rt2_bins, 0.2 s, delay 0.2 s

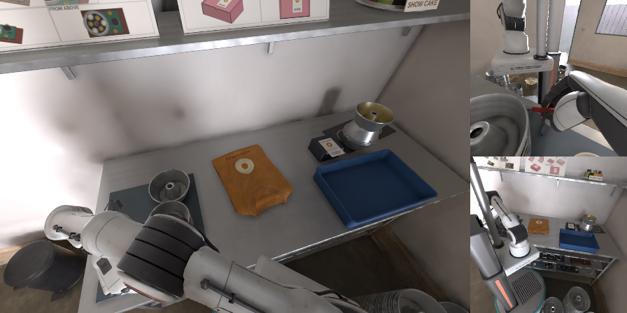R 10 462 942, 34 -42 -84, -60 -78 15, 8, tips 22 51 176, 33 80 178, 9 79 179, -14 58 83, -30 58 75. Base. Head 26 50. Camera 8 193 1645, 58 28 -77, 44 -90 0

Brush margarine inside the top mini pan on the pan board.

0 116 156 148 160 147 116 254 128 128 128 128 128 128 128 128 128 128 128 127 128 128 128 128 128 128 128 128
